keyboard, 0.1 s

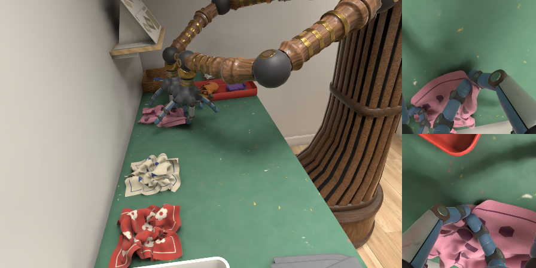R -203 625 1312, -7 100 3, -17 1 -99, 0, tips 0 -10 179, 140 0 161, 0 6 171, -140 0 161. L -123 590 1098, -12 99 9, 36 13 -93, 0, tips 0 12 180, 146 0 157, 0 -5 172, -146 0 157. Base. Camera 644, -5 52 85, 99 10 0

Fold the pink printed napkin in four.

R> z2 thumb 0 -2 0
